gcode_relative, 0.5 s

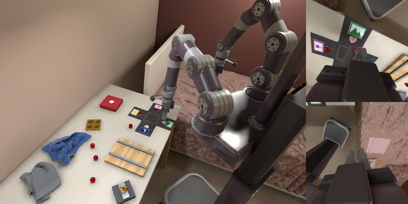R 345 -239 1036, 0 0 -100, 66 -75 0, 20. L 406 82 837, 0 1 -100, -69 72 1, 28. Base. Camera -216 736 1676, 58 -51 -63, -60 -79 9

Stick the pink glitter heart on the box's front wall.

T1 G91 G1 X0.0 Y-0.5 Z-0.1
T2 G91 G1 X6.8 Y-11.6 Z-39.1 A-0.2 B0.2 C-9.1 S25.4
